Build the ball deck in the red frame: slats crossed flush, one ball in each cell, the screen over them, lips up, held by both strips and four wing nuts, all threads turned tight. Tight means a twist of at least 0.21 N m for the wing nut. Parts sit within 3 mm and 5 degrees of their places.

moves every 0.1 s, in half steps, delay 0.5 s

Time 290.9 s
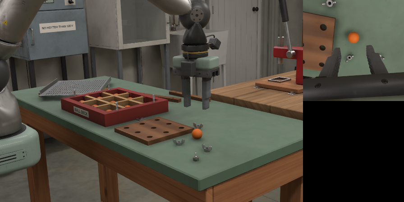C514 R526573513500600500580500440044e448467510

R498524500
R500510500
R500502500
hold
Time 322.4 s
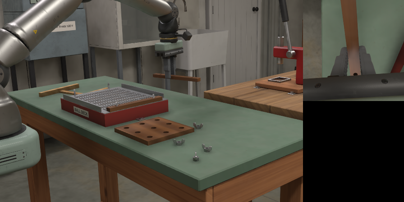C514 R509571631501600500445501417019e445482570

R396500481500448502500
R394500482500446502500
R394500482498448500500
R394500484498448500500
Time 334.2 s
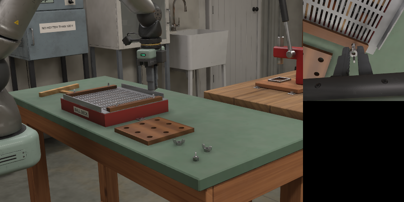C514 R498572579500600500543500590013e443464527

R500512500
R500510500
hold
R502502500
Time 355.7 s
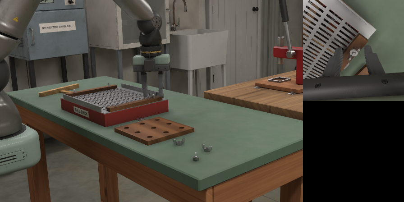C514 R498577579501600500600499506038e441463535

R500500500500382500500
R500500500500384500500
R500500500500386500500
R500500500500422500500
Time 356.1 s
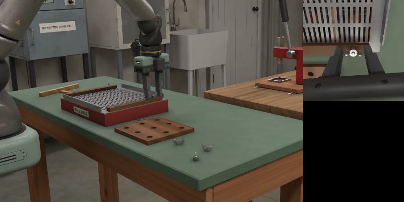C514 R498577579500600500548500588038e445465528

R500500500500470500500
hold
hold
R500500500500502500462
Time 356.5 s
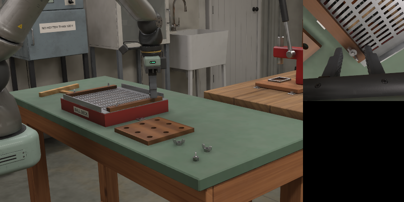C514 R498577579500600500462500593038e450468521

R500500500
R500500500500500500500
hold
R500500500500502500500
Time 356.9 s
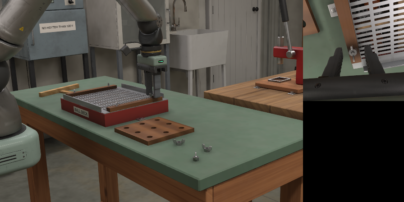C514 R498577579500600500450500587038e450469520

R500502500500540500500
R500502500500588500500
R500502502500612500500
R500502502500618500500
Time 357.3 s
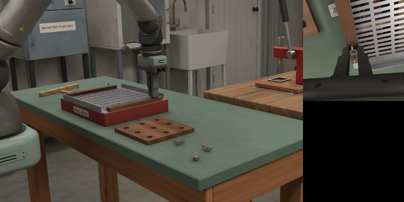C514 R498577579500600500451500587013e450469520

R500502502500618500500
R500502500500618500500
R500502500500618500500
R500502500500618500500
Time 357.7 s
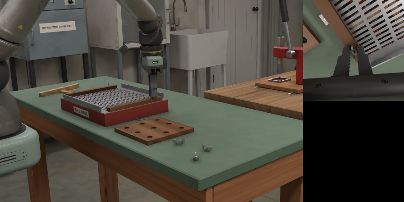C514 R498577579500600500503500600013e448466525

R500502500500616500500
R500502500500616500500
R500502500500618500500
R500502500500618500500
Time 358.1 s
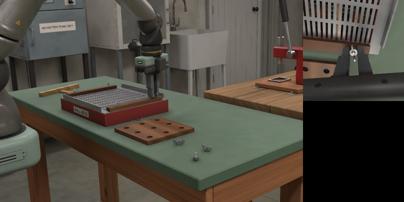C514 R498577579500600500580500560013e443464532

R500502500500618500500
R500502500500618500500
R500502500500618500500
R498502500500618500500
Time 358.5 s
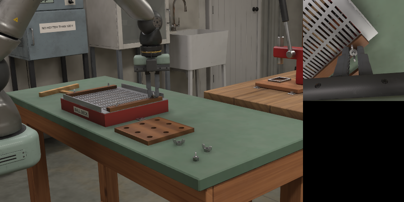C514 R498577579500600500593500464013e439463538

R498502500500618500500
R500502500500618502500
R500502500500618502500
R500502500500618500500
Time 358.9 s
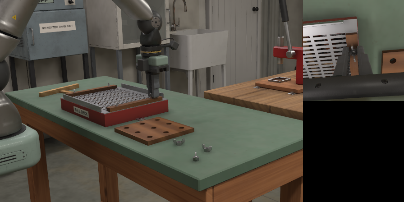C514 R498577579501600500541500409013e436462544

R500502500500618500500
R500502502500618500500e488504523
R500502502500618500500
R500502500500618500500
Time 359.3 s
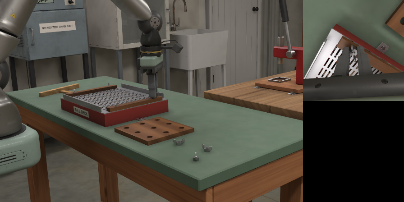C514 R498577579500600500454500411013e433463550

R500502500500618500500
R500502500500618500500
R500502502500618500500
R500502502498614500500
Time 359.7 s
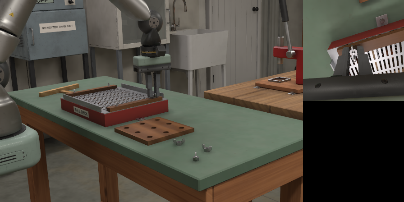C514 R498577579500600500400500492013e430464555

R500502502500576500500
R500502502500530500500
hold
hold
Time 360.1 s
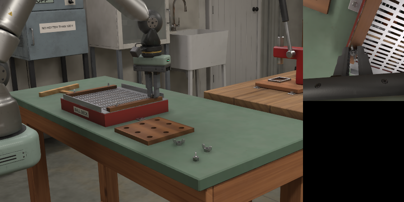C514 R498577579500600500424500565013e427465562

R500500500500500500500
hold
hold
hold
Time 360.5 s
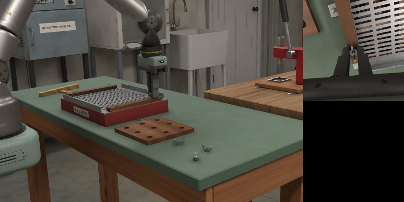C514 R498577579500600500451500587013e426467565

R500500500500500500525
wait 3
R500500500500498500500
R500500500500468500500
R500502500500420500500
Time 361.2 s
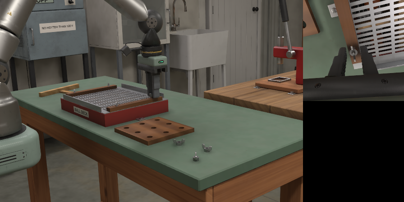C514 R498577579500600500451500587038e426467565

R500502500500390500500
R500500500500384500500
R500498500500382500500
R500500500500382500500
R500500502500382500500
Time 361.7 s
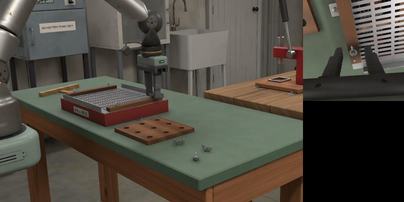C514 R498577579500600500428500569038e427466563

R500500500500382500500
R500500500500384502500
R500500500500384502500
R500500500500382500500
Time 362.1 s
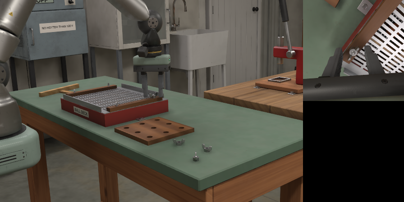C514 R498578579500600499401500487038e430464556

R498500500500382500500
R500500500500382500500
R500498500500384500500
R500498500500414500500
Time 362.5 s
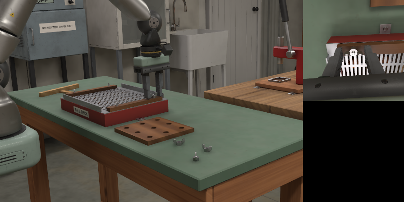C514 R498578579500600500438500421038e433463550

R500500500500462500500
hold
R500500500500500500500
R500500500
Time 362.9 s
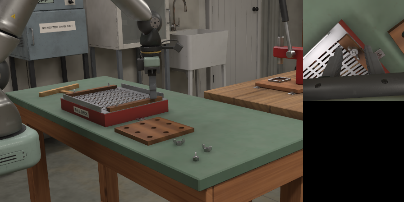C514 R498577579501600500524500403038e436463544

R500500500500500500462
hold
hold
hold
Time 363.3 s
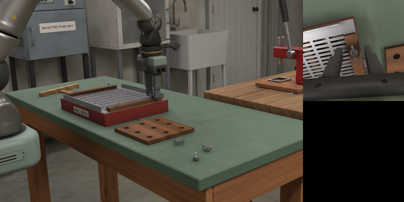C514 R498577579501600500550500413038e436463543

hold
R500500502500526502500
R500500502500566502500
R500500502500592500500
R500502502500598498500
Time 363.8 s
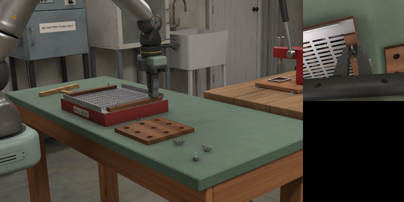C514 R498577579501600500550500413013e436463543

R500502502500598500500
R500502502502600500500
R500502502500600500500
R498502502500598500500
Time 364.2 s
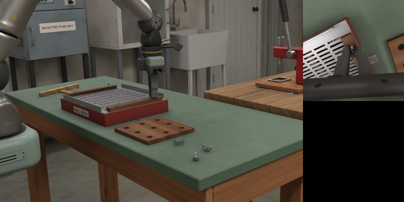C514 R498577579500600500510500401013e435463546

R498502502500598500500
R500502502500600500500
R500502500500594500500
R500502500500586500500
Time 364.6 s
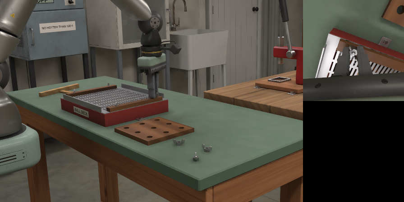C514 R498577579500600500432500426012e433463551

R500502500500574500500
R500502502500560500500
R500502502500542500500
R500502502500524500500
